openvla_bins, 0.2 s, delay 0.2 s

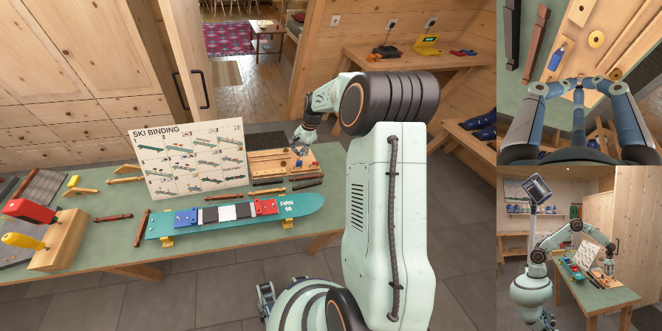R 241 -63 806, 0 62 78, -15 -78 61, 10, tips 0 -13 145, 12 7 144, -11 6 145. Base. Head -9 52. Camera 678, 0 -62 -78

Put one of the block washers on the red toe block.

108 147 107 128 128 128 0 128 128 128 128 128 128 128 128 128 128 128 128 128 128
